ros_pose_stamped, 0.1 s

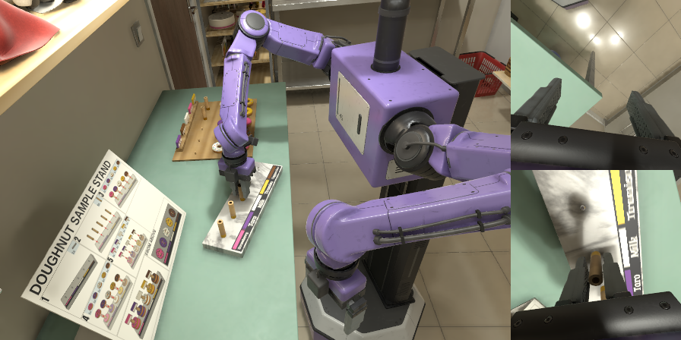R 450 -11 61, 0 0 -100, -83 55 0, 23. L 334 440 171, 0 0 -100, -34 94 0, 94. Base. Camera 472 741 780, -7 -76 -65, -98 18 -10
right_pose: {position: {x: 0.4501, y: -0.0111, z: 0.0609}, orientation: {x: 0.474, y: -0.880, z: 0.000, w: 0.000}}
right_gripper: {position: 0.0235}
left_pose: {position: {x: 0.3342, y: 0.4399, z: 0.1707}, orientation: {x: 0.174, y: -0.985, z: -0.001, w: 0.001}}
left_gripper: {position: 0.0940}
base: {forward: 0.0000, left: 0.0000, turn_left: 0.000}

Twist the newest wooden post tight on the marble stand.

right_pose: {position: {x: 0.4498, y: -0.0108, z: 0.0609}, orientation: {x: 0.738, y: -0.675, z: 0.000, w: 0.000}}
left_pose: {position: {x: 0.3342, y: 0.4401, z: 0.1708}, orientation: {x: 0.174, y: -0.985, z: -0.001, w: 0.001}}
